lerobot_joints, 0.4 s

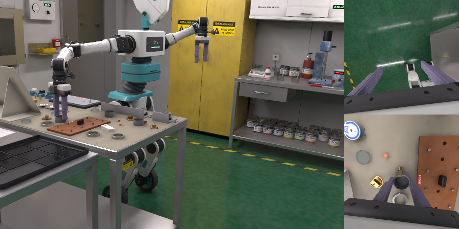R joints 103 116 -108 62 -92 81 -135, 96 -778 32, 0 0 -100, 99 -14 0, 53. L joints 125 51 -101 113 -64 97 -119, 382 220 272, 0 0 -100, 0 -100 0, 128. Torso joints 365. Base. Camera 1422 -1969 512, -48 84 -25, 86 50 5
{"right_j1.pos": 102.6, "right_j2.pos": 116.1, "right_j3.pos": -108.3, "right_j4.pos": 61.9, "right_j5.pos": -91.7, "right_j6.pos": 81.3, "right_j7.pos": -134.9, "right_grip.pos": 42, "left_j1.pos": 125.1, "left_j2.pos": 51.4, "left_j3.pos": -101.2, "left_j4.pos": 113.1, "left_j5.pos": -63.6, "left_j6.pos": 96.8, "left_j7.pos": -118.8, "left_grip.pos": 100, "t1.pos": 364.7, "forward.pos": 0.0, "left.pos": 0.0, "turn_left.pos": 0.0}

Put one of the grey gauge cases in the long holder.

{"right_j1.pos": 100.5, "right_j2.pos": 116.5, "right_j3.pos": -104.2, "right_j4.pos": 63.1, "right_j5.pos": -92.2, "right_j6.pos": 83.6, "right_j7.pos": -134.4, "right_grip.pos": 34, "left_j1.pos": 125.1, "left_j2.pos": 51.5, "left_j3.pos": -101.2, "left_j4.pos": 113.1, "left_j5.pos": -63.6, "left_j6.pos": 96.8, "left_j7.pos": -118.9, "left_grip.pos": 100, "t1.pos": 364.7, "forward.pos": 0.1, "left.pos": 0.0, "turn_left.pos": 0.0}
